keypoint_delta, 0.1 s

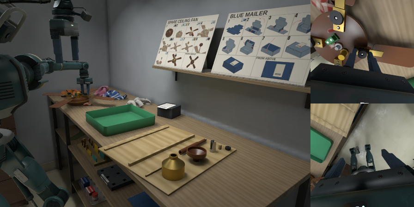R -297 54 771, 0 100 0, -8 0 -100, 110. L -538 382 1685, 0 100 0, 98 0 -21, 33. Base. Camera 477, 0 26 96, 100 -1 0

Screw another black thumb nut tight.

R500500500 L500500500506499499494499501 B500500500
